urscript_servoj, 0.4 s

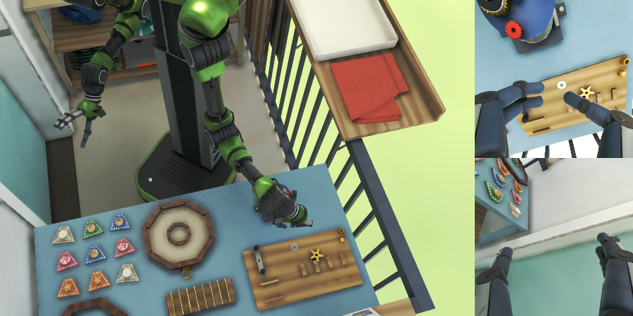R joints -10 -45 138 7 -49 12, 391 -169 226, 99 7 -15, 16 -26 95, 126, tips 0 -75 146, 12 74 147, -12 74 147. L joints 62 8 101 -33 -81 -133, 248 672 131, -4 4 -100, -37 93 5, 27, tips 0 22 130, 12 -21 131, -12 -22 131. Torso joints 756. Base. Camera 811 724 1674, -40 -20 -89, -51 86 3
servoj([-0.1803, -0.7915, 2.4030, 0.1268, -0.8595, 0.2076]) # right
rq_move(0) # right
set_thumb([0.000, -0.075, 0.146]) # right
set_index([0.012, 0.074, 0.147]) # right
set_middle([-0.012, 0.074, 0.147]) # right
servoj([1.0774, 0.1473, 1.7576, -0.5682, -1.4117, -2.3271]) # left
rq_move(201) # left
set_thumb([0.000, 0.022, 0.130]) # left
set_index([0.012, -0.021, 0.131]) # left
set_middle([-0.012, -0.022, 0.131]) # left
set_torso([0.756])
set_base([0.000, 0.000, 0.0000])

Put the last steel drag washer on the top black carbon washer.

servoj([-0.1792, -0.7919, 2.4027, 0.1273, -0.8586, 0.2068]) # right
servoj([1.0733, 0.2648, 1.3503, -0.6187, -1.1613, -2.1398]) # left
set_base([0.000, 0.000, -0.0002])
